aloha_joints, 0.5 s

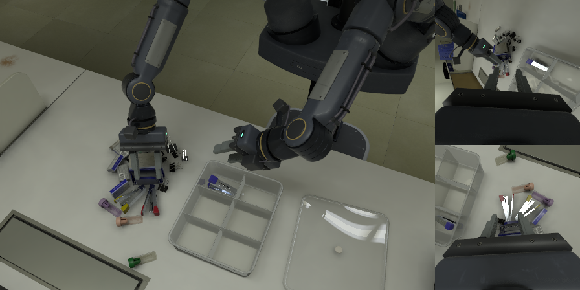R joints 12 57 -12 68 26 29 114, 678 -315 832, 46 22 -86, 43 -90 0, 44. L joints -30 71 -34 56 69 67 -2, 613 -122 945, -1 -76 -65, -24 63 -74, 36. Torso joints 522. Camera 1055 98 1631, -53 -29 -80, -43 90 -4
[-0.521, 1.231, -0.587, 0.985, 1.196, 1.170, -0.035, 0.33, 0.209, 0.991, -0.204, 1.190, 0.449, 0.511, 1.982, 0.40, 0.522]

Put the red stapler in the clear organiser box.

[-0.521, 1.231, -0.587, 0.984, 1.196, 1.171, -0.034, 0.33, 0.213, 1.119, -0.204, 1.065, 0.458, 0.508, 1.996, 0.40, 0.522]
